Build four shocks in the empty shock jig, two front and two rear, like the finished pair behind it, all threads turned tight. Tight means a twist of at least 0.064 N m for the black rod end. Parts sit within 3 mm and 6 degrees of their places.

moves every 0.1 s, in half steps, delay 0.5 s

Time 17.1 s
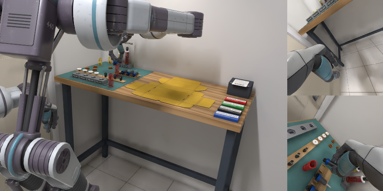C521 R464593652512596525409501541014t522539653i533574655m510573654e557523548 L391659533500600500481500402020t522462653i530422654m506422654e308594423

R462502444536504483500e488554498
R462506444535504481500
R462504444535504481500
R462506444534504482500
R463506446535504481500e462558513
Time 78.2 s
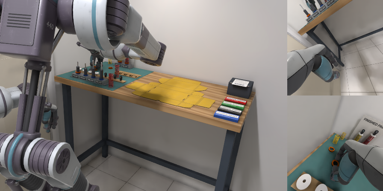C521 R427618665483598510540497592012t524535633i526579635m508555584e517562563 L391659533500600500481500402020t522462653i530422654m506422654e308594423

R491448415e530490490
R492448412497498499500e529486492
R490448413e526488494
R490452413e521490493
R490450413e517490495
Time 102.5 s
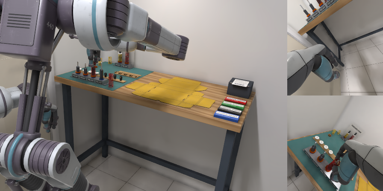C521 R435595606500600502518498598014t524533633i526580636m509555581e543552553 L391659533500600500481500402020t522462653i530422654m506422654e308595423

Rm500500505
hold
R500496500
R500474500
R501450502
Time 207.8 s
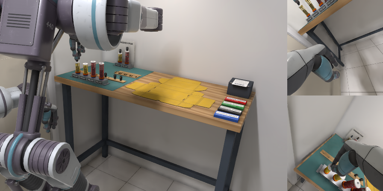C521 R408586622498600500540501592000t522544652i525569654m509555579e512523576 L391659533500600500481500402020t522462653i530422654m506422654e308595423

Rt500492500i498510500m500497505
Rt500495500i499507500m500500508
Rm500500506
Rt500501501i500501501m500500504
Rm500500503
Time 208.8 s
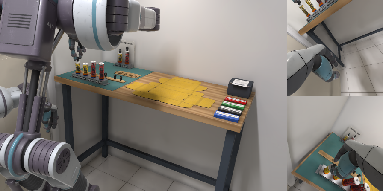C521 R408586622500600500545500590010t522536653i523580655m509553588e509523578 L391659533500600500481500402020t522462653i530422654m506422654e308595423

R500500500499402503500m500501501
R496498500499408503500e561480470
R497502499499418503500e542466481
R498498501500428504500
R498496501498434505500e516480491
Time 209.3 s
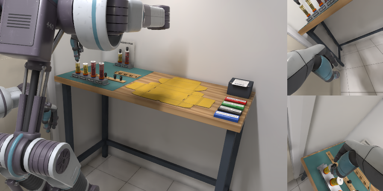C521 R408586622501600500491500600010t522537654i523580655m508553592e521520574 L391659533500600500481500402020t522462653i530422654m506422654e308595423

R500500500497436503500
R499498503499438503500
R498500501498438501500
R497500499498436501500e483568505
R496500500498430501500e470608506
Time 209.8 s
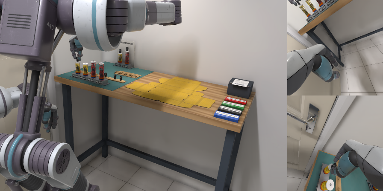C521 R407586622501600501425500566010t522537654i523580655m508554593e533513568 L391659533500600500481500402020t522462653i530422654m506422654e308595423

R499502498498424501500
R499504498497416499500
R498498501499408498500
R495500498497400499500
R497498497497398499500e395498539
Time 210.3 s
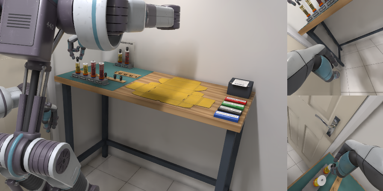C521 R407585622500600501401500514010t522537654i523580655m508554593e532519568 L391659533500600500481500402020t522462653i530422654m506422654e308595423

R497500499498424496500
R500500500498464496500
hold
hold
hold
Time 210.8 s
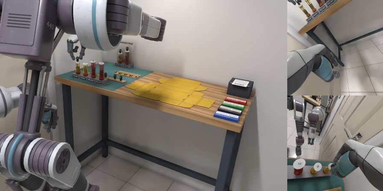C521 R407585621498600500422499437010t522537654i523580655m508554593e516534574 L391659533500600500481500402020t522462653i530422654m506422654e308595423

hold
hold
hold
R501500497500454500500t500503500i500497500
R501498497500414500500t500506500i501494500e418480521
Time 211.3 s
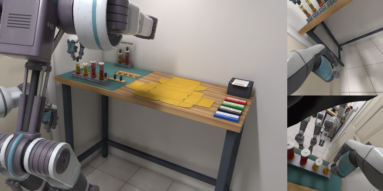C521 R407585621499600500440499420010t522537654i523580655m508554593e505533577 L391659533500600500481500402020t522462653i530422654m506422654e308595423

R495498498499432498500
R496498500501474497500t500506500i501494500
Rt500501499i500498499
R506500498500506500500t500506498i501493498m500500499
R502500499500546500500t500501500i500498500m500501500
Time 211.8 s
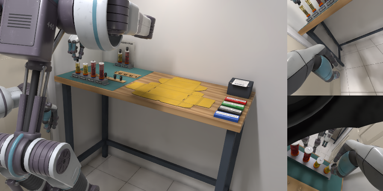C521 R407585621499600500459499409008t522538654i523579655m508554593e502532578 L391659533500600500481500402020t522462653i530422654m506422654e308595423

R498502501500588500500t500503499i500498499e584516478
R501502502500610500500t501510497i501491497m500500497
R503500501501614502500t502517494i502484494m500499496e617510463
R503500501500608504500t502518494i503483494
R501498502502602504500m500500496e601480461
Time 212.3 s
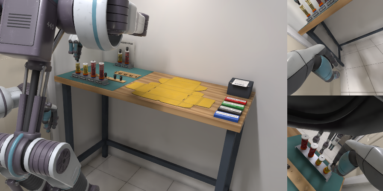C521 R407585621500600500473500404000t522544653i525571654m508554592e494530580 L391659533500600500481500402020t522462653i530422654m506422654e308594423

R500498500502592504500i503484494m500500496e582456468
R500500500502580504500m500500496
R502502499502572504500m500500496e548460480
R502500499502568504500
R500500500502566504500m500500496e522442491
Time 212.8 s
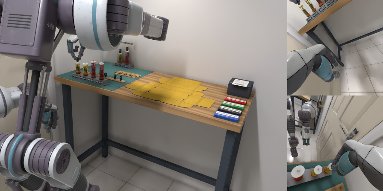C521 R407586621501600499406501467000t521546652i525569654m508554589e519533573 L391659533500600500481500402020t522462653i530422654m506422654e308595423

R502500499501564502500
R502500499502562499500t503517494m500501497
R500502500502566499500
R500500500502570499500e484502509
R500500500502574499500
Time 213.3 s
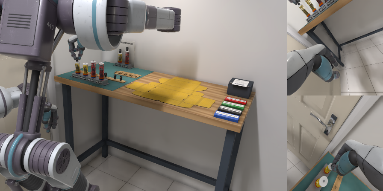C521 R407586622500600499406500535000t521546652i525569654m509554583e533522567 L391659533500600500481500402020t522462653i530422654m506422654e308595423

R501500502502584499500e458510524
R501500502502594499500
R500500500502604499500e416514539
R498500501501610497500
R497498499501594497500t501509497i501492497e406516534
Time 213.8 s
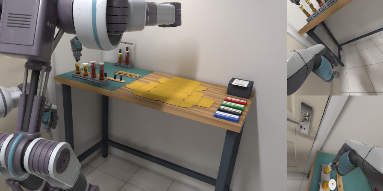C521 R408586622500600499443501582000t522546652i525569654m509555580e533516567 L391659533500600500481500402020t522462653i530422654m506422654e308594423

R497500499500558496500t499500500i500499500
R500500500500526496500t500499500i500501500
R502500499
Rt501500500i500501500
Rt501499500i500501500
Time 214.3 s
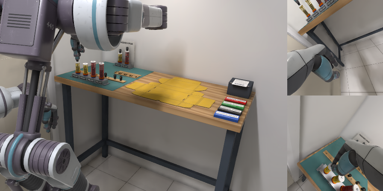C521 R408586622498600499528501596000t522546652i525569654m509555580e517520575 L391659533500600500481500402020t522462653i530422654m506422654e308595423

Rt501495500i500505500m500500501
Rt501492500i499508500m500499506
Ri498507500m500499505
Rt500496500m500497506
Rm500498505
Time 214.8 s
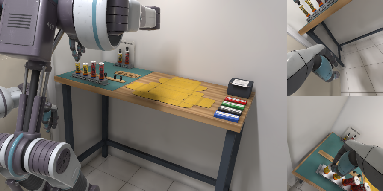C521 R408586622499600500544501590000t521544653i525571654m509555580e509522578 L391659533500600500481500402020t522462653i530422654m506422654e308595423

Rm500498505
Rm500500503
R500500500500470500500m500501502
R502498499500430500500m500501502e569478478
R504496498500404500500m500501502
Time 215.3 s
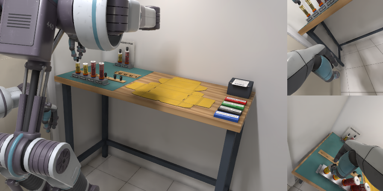C521 R408586622500600500544501590009t522537653i523579654m509553586e509522578 L391659533500600500481500402020t522462653i530422654m506422654e308595423

R503498497501398502500m500501502e594480461
R499500498499400503500m500501502
R497500499499404503500e566482466
R498500501499412503500m500501501e546464475
R500498500500424504500
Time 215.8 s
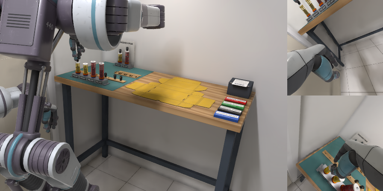C521 R408586622501600499514500599010t522536653i523580654m509553591e515520576 L391659533500600500481500402020t522462653i530422654m506422654e308595423

R500500500497432503500
R500502500499436503500
R498498501499436503500
R498500501499438503500
R496498502499438503500e489564505
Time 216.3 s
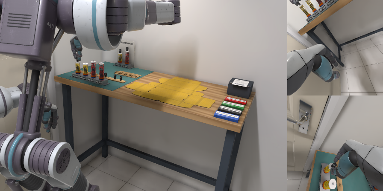C521 R408585621501600500435501576010t522536653i523580654m509554593e532513568 L391659533500600500481500402020t522462653i530422654m506422654e308594423

R497500499498434501500e476608505
R497500499497426499500e456632508
R500500500497418499500e435602516
R497502499497408499500
R497500497499402498500t499501500i500499500
